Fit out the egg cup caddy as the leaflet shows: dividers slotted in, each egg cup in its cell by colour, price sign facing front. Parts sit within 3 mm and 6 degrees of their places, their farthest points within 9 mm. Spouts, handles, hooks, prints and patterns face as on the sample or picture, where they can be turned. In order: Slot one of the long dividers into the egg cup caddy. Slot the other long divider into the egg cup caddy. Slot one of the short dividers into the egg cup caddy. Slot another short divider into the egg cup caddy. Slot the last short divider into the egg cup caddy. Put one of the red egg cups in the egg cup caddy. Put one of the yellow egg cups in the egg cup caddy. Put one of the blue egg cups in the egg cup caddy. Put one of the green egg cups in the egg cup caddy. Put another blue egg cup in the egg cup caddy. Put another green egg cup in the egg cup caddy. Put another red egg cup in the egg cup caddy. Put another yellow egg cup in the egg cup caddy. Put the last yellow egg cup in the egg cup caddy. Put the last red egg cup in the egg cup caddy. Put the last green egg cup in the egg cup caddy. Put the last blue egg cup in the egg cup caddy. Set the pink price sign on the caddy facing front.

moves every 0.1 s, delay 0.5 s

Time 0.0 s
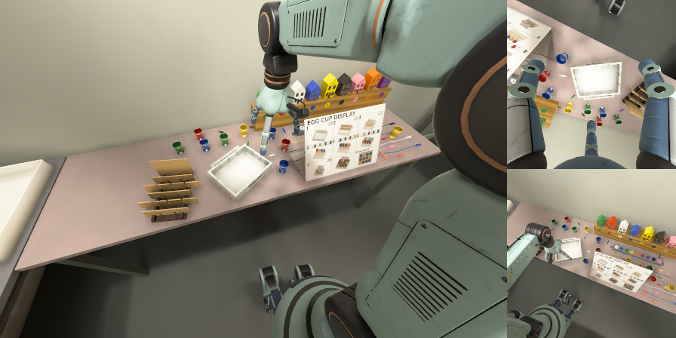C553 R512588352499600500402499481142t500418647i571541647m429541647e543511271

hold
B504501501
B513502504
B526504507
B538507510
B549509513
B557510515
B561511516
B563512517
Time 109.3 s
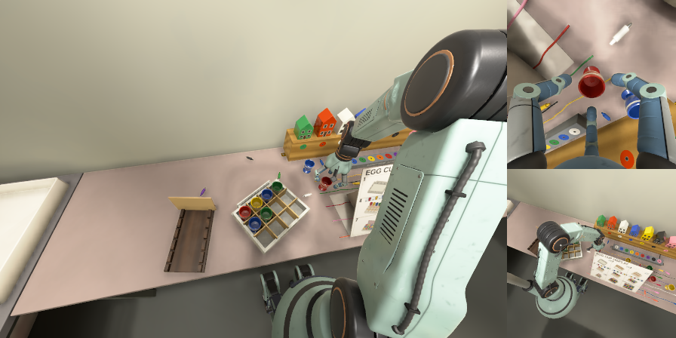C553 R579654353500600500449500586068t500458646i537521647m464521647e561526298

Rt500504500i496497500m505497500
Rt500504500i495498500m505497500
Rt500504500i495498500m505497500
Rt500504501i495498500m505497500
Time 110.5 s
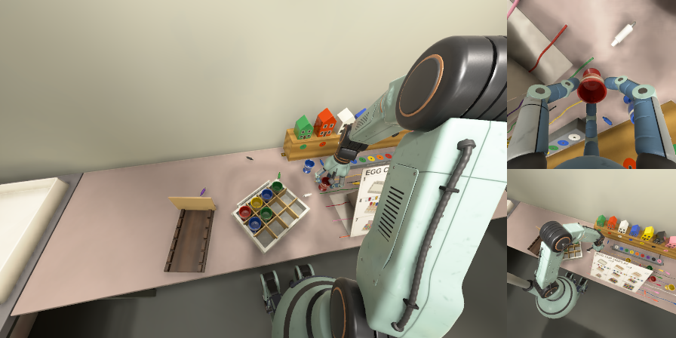C553 R579658353500600500450500586043t500471647i527515646m475514647e561527300

R480463489
R469463484
R462468480
R457473478
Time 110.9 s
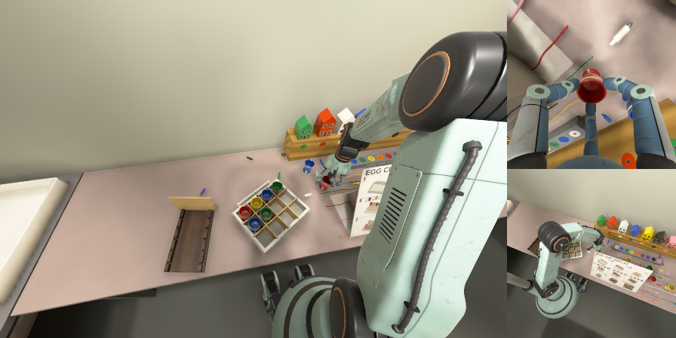C553 R579655353500600500450500587039t500472646i525514646m476512646e561526299

R454478477
R452483477
R450488476
R450493476
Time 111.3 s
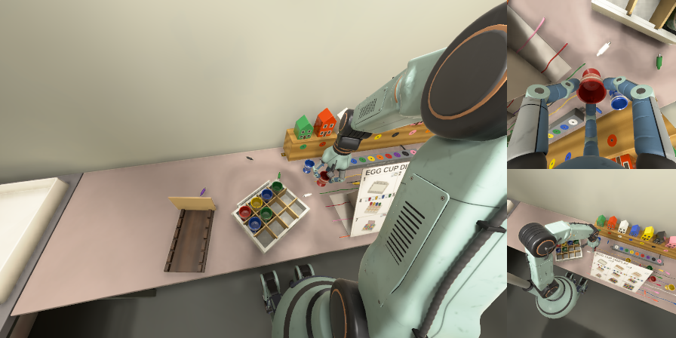C553 R571640349500600501450499586039t500472646i525514646m476512646e555518286

R453499477
R457506479i479490491m521491490
R465512483
R473516488
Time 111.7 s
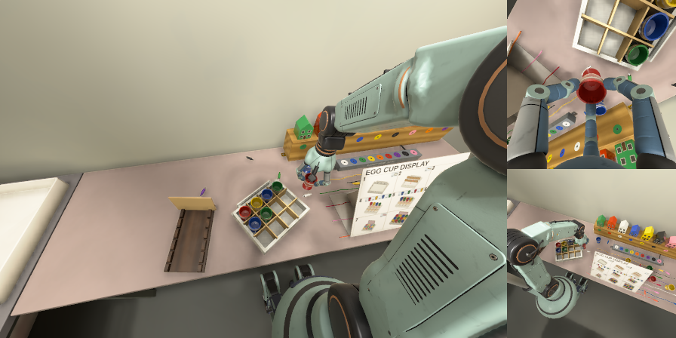C553 R551630339500600501450499586039t500472646i525514646m476512646e549511272

R481517492
R488515495
R495511497500500500500
R498506499
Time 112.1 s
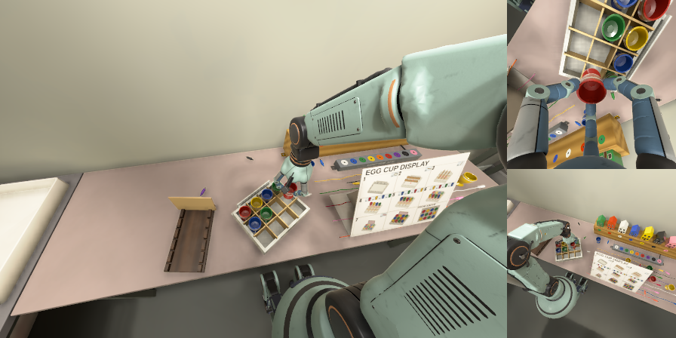C553 R529630328500600501450500586039t500473646i525514646m476513646e547509264

R500503500
R500501500
hold
hold
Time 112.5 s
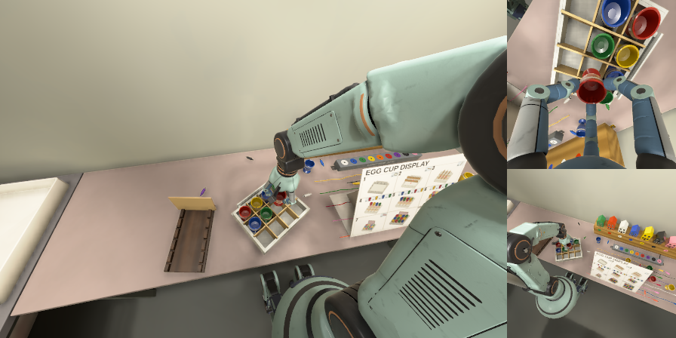C553 R522636325500600500450500587039t500473646i525514646m477513646e544510268

R501506501i479491491m521490490
R501513501
R500521501
R500527500
R500528500
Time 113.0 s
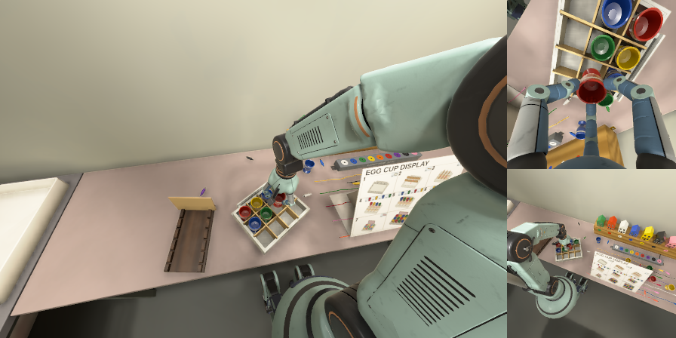C553 R522638324500600500450500586039t500473646i525514646m477513646e544511269

R500524500
R500517500
R500511500500499500500
R500506500
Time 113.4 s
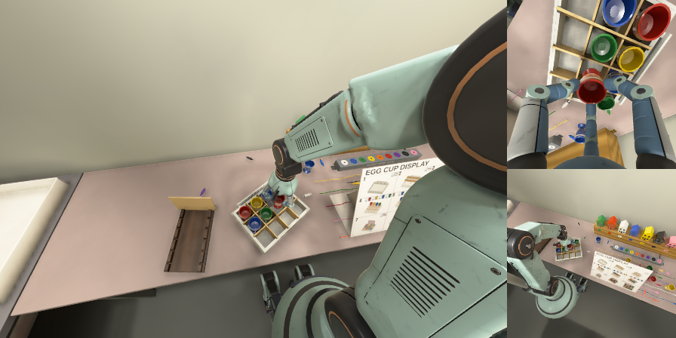C553 R522643325500600500450500586039t500473646i525514646m476513646e542512274

R500503500
Ri479491491m521491491
hold
hold
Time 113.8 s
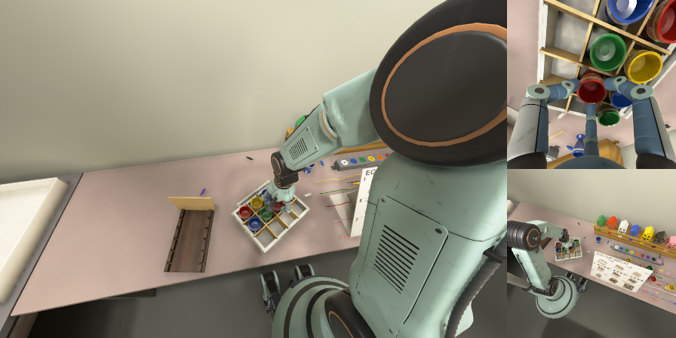C553 R522653324500600500450500587039t500473646i525514646m476513646e539516282

Rt500507497i489496496m511496496
R500501500t500499500i499500500m501500500
Rt500498500i502501500m498501500
R500500500t500496500i503502500m497502500
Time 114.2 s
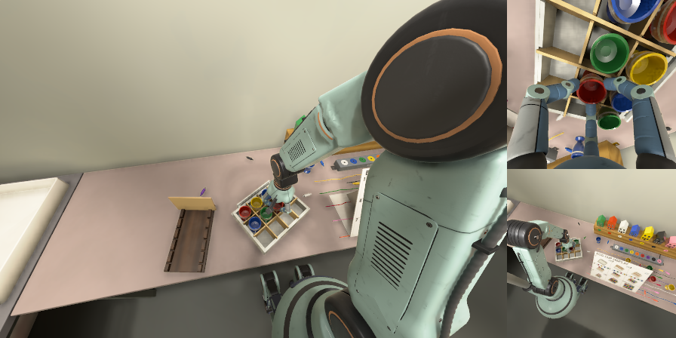C553 R522655325500600500449500586039t500473646i525514646m477513646e539517284

R500495500t500490500i508505500m489507500
R500489500t500482500i515509500m482511500
R501479501t500487501i512507500m486509500
R505471503i507504500m493505500
R517469510499502500500
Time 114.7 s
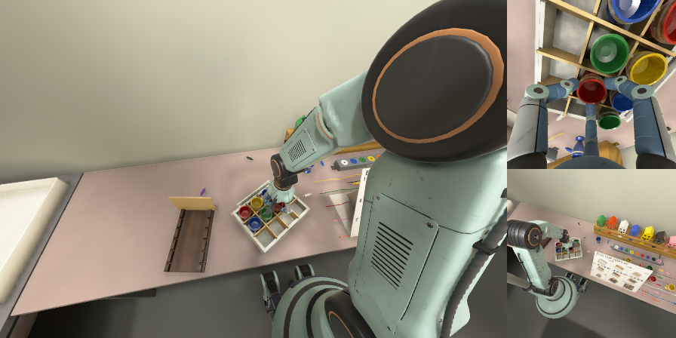C553 R522655325500600500449500586042t500471646i526515647m476513646e539517284

R530472518499503500500
R540478524500505500500
R545483528500507500500
R546487529500508500500
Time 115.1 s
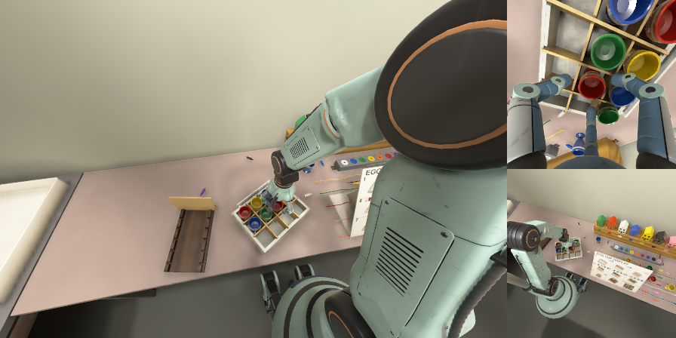C553 R522650325500600500449500586072t500456646i538522647m461522646e540515279

R546489529500508499500
R548491530500508499500
R548493530500508499500
R547494531501508499500
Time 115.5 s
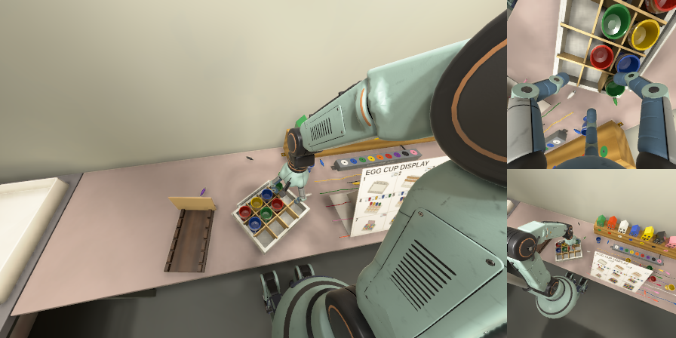C553 R534638332499600500453500588076t500454647i540523647m460523646e545512273

R546494531501508499500
R546493532500509499500
R546493532500509499500
R547494531500508499500
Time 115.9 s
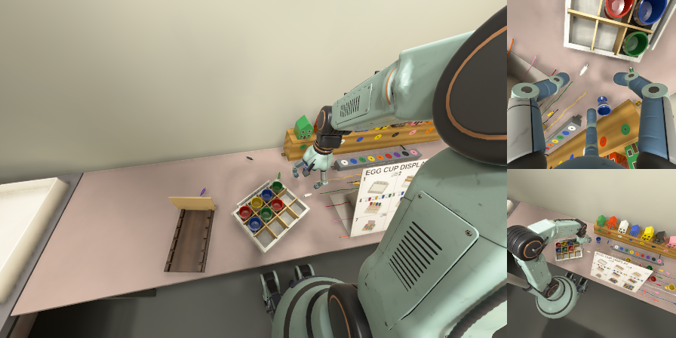C553 R551634343499600499462500593076t500454647i540523647m460523646e550514278

R548495529501508499500
R550500523501508499500
R552505516501508499500
R553511508500508499500
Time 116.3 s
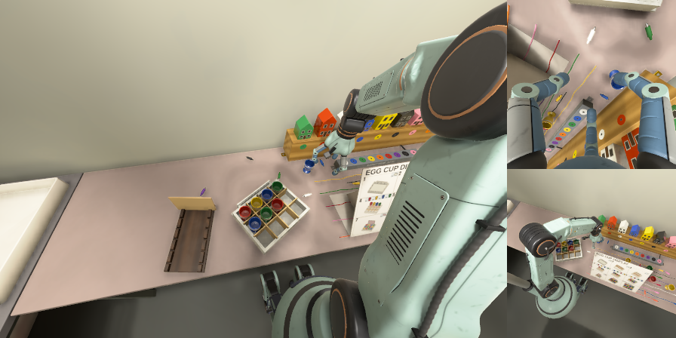C553 R572631356499600500474500597076t500454647i540523647m460523646e556519288

R553516500500508499500
R553519495501508499500
R551520492501508499500
R547520491500506500500
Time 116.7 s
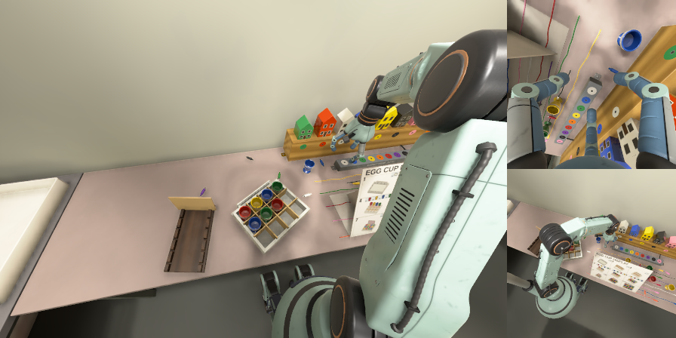C553 R595628370499600500488500599076t500454647i540523647m460523646e566526298

R542519491500504500500
R536518492500503499500
R530516493
R522513494
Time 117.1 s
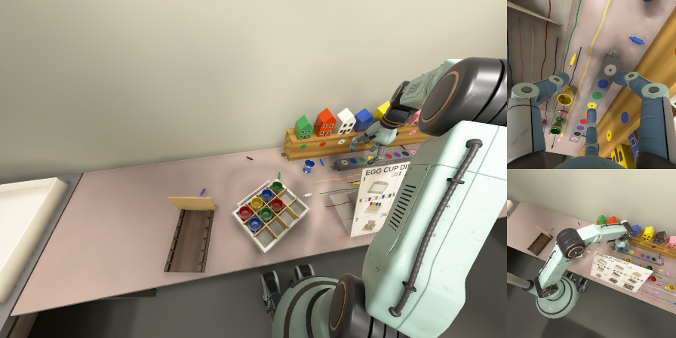C553 R619635371500600500500500600076t500454647i540523647m460523646e578535304

R515510496
R509507498
R504505499
hold
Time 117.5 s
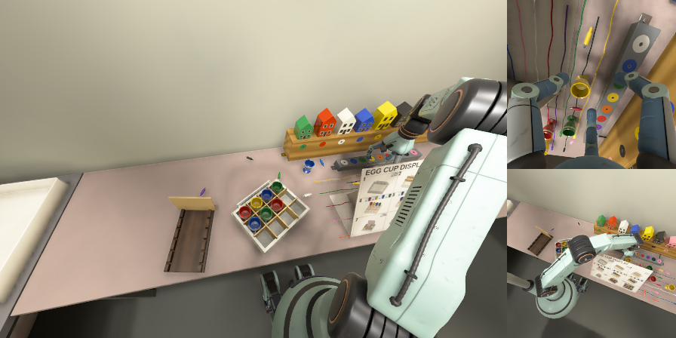C553 R637643368499600500507500600076t500454647i540523647m460523646e589543306

hold
hold
R504503501t500505500i496498500m504497500
R508506501
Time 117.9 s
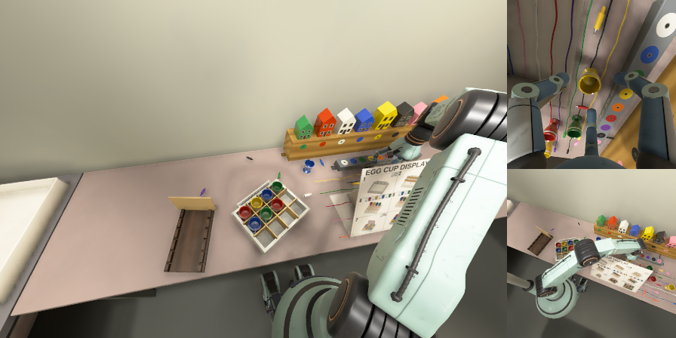C553 R645648366500600500507500600076t500454647i540523647m460523646e593547306

R507511501t500505500i496498500m504497500
R502514500t500506500i496497500m504498500
R500515500t500506500i496497500m504498500
R500516500t500506500i496497500m504498500
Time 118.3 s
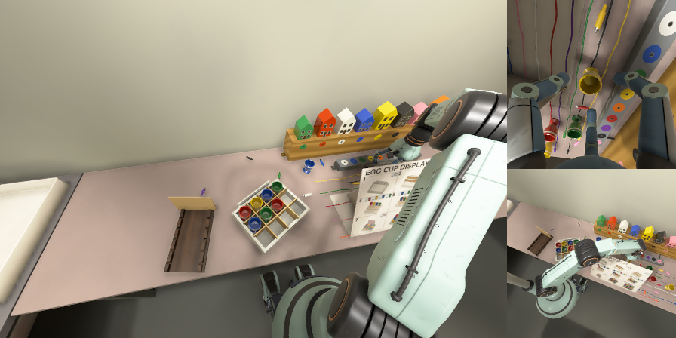C553 R645648366500600500507500600076t500454647i540523647m460523646e594547306

R500512500t500506500i495498500m504498500
R500506500t500506500i495498500m504498500
Rt500506500i495498500m504498500
Rt500506500i495497500m504498500
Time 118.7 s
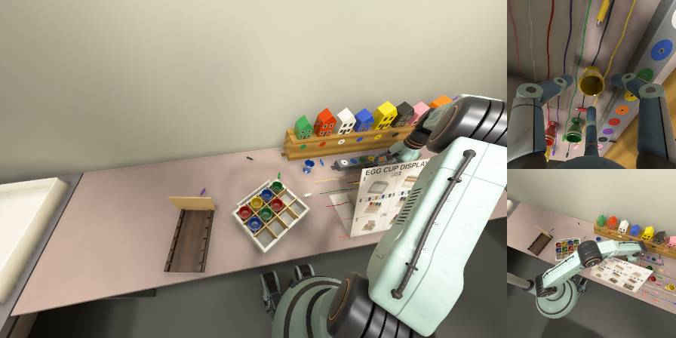C553 R647653366500600500507500600064t500461647i535520647m465520646e596550308

Rt500506500i496497500m504498500
Rt500506500i496497500m504498500
Rt500501500i495497500m504498500
Rt500504498i495497498m504497499
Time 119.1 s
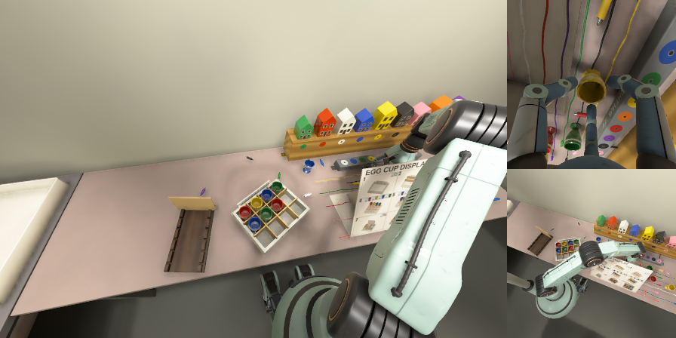C553 R647658366500600500507500600052t500469647i530517647m469518646e596552309

Rt500510496i488493495m511493496
Rt500516493i482490491m518489492
R500499500t500516493i481489491m520489491
R500494500
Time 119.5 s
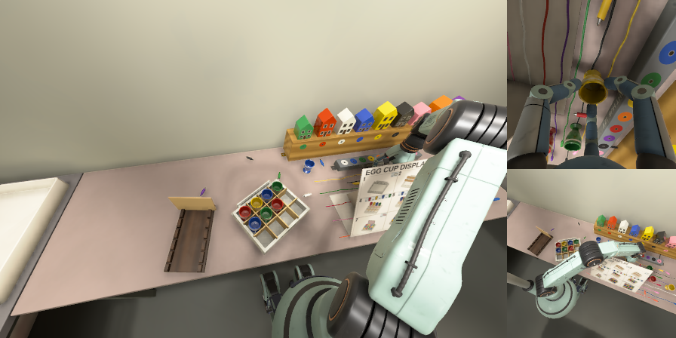C553 R647658366500600500507500600043t500474647i526515647m472516647e596552309

R499488500
R495478500
R489468501500499500500
R477463503500497500500
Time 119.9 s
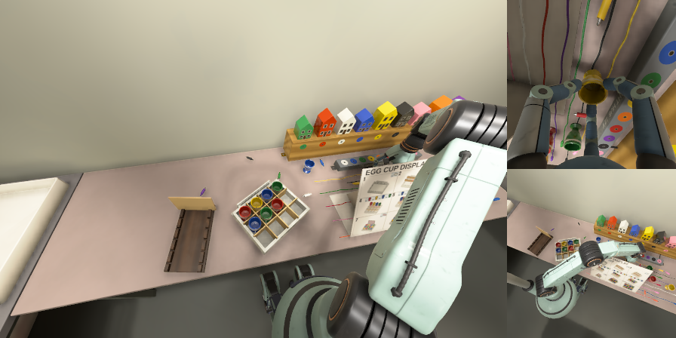C553 R647658366500600500507500600040t500476646i524514646m473515646e596552309

R465463504500494500500
R456466505500492501500
R452470505500492501500
R450473505500491500500
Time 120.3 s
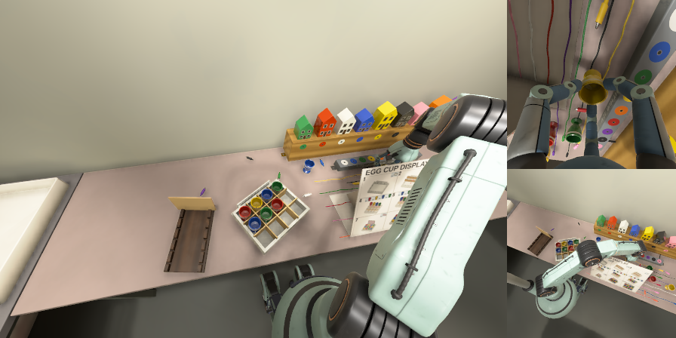C553 R646651366500600500507500600039t500476646i524514646m474516646e595549307

R449476504500491500500
R449479502499491501500
R448481498499491501500
R448488492500491501500
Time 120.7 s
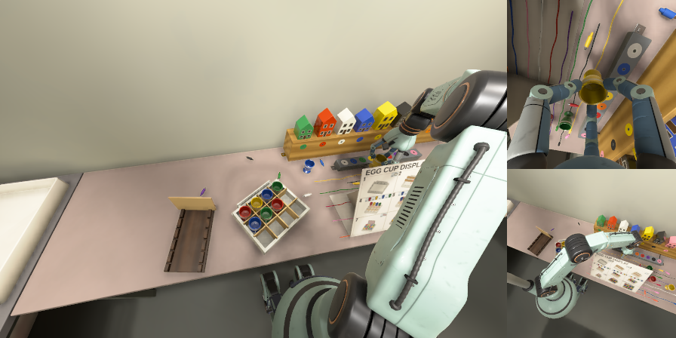C553 R630635368500600500498500600039t500476646i524514646m474516646e585538304

R447495485500491501500
R448501480500491500500
R449505478500491500500
R450508476500491501500
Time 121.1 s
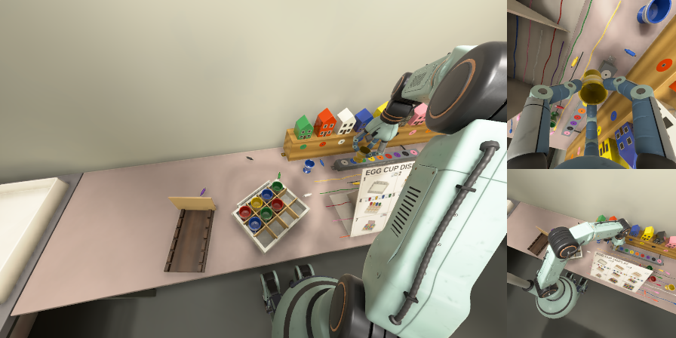C553 R611626369500600500486500599039t500476646i524514646m474516646e572528298

R450509475499491501500
R452510474499491501500
R452511474500491501500
R451512474500491501500i481490491m518488491
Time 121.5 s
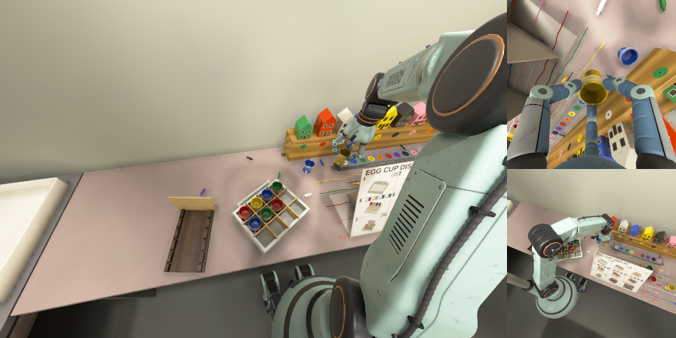C553 R585624362501600501471500596039t500476646i524514646m474516646e561520290

R453512475500492500500
R458512477499494500500
R463511479499496501500
R469510483500497501500
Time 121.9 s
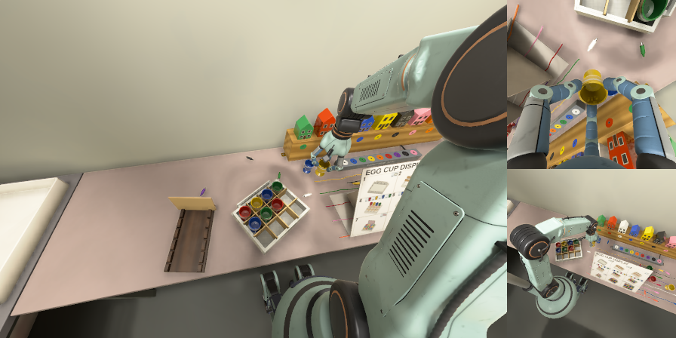C553 R564628351500600500459500591039t500476646i524514646m474516646e553515281

R475509486
R481508489
R488507493
R493504497
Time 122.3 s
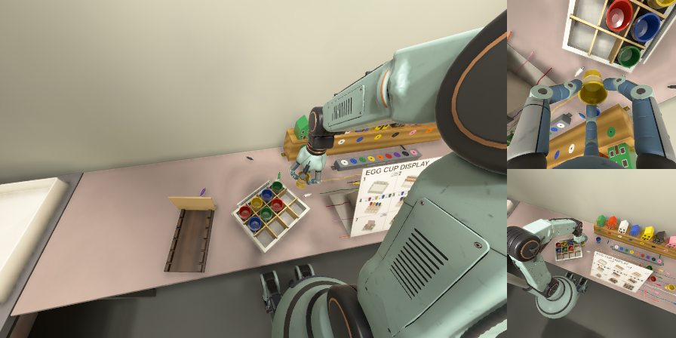C553 R544633340501600500449500586039t500476646i524514646m474515646e548512275

R497502499
hold
hold
hold
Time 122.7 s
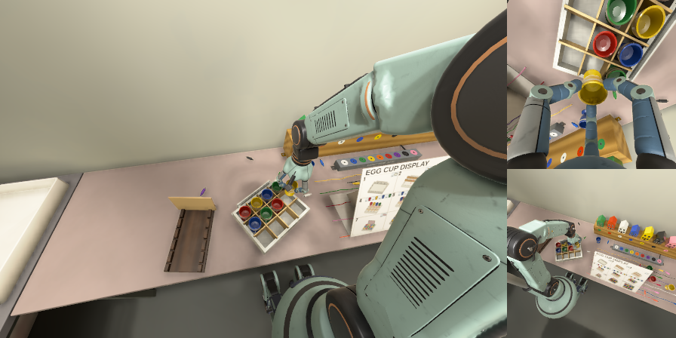C553 R535637335501600501448500585039t500476646i524514646m473515646e546512274

R501505499
R501512497500500501500
R501521498
R500527500
R499528500
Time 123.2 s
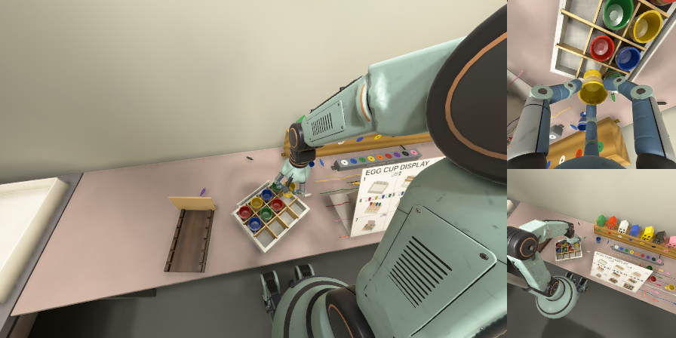C553 R533638334500600500448500585039t500476646i524514646m473515646e545512274

R500525500
R500518500
R500511500
R500506499
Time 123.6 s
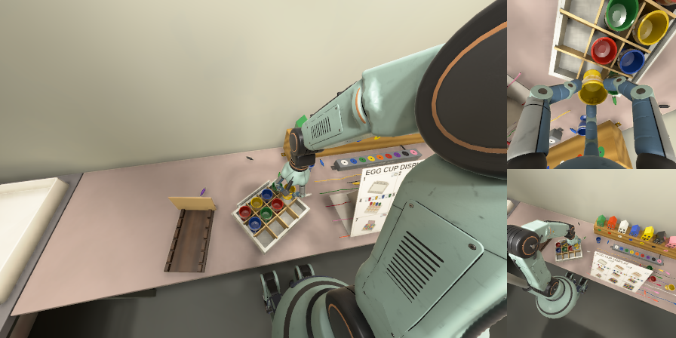C553 R533643333499600500448499585039t500476646i524514646m473515646e545514277

R500503499m519489492
hold
hold
R500500501t500507498i490495497m510494497
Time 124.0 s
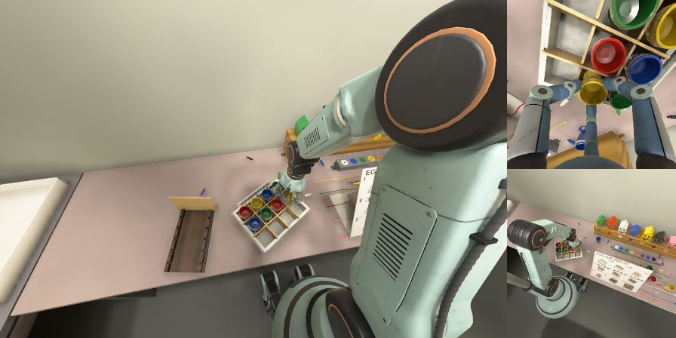C553 R533654333499600500448500585039t500476646i524514646m473515646e543518286

Rt500499500i499500500m500499500
R500500500t500498500i502501500m498501500
R500499500t500496500i503502500m497502500
R500495500t500488500i509505500m491505500
R500488500t500479500i515509500m484510500
R502479501t500484500i512507500m489507500
